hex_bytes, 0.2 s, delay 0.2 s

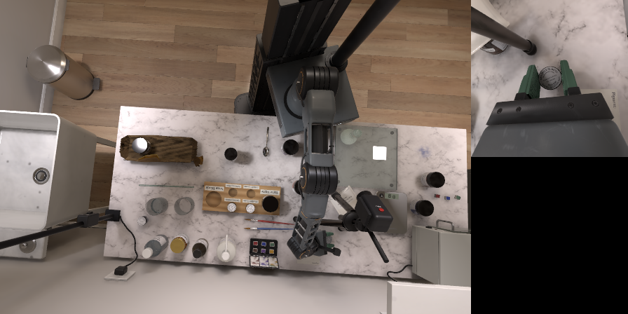R 393 1135 -242, 81 59 2, 4 -2 -100, 37. Base. Camera 1175, 0 100 10, 100 0 0

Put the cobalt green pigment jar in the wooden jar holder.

8D086A6F27C980182CB53800800800
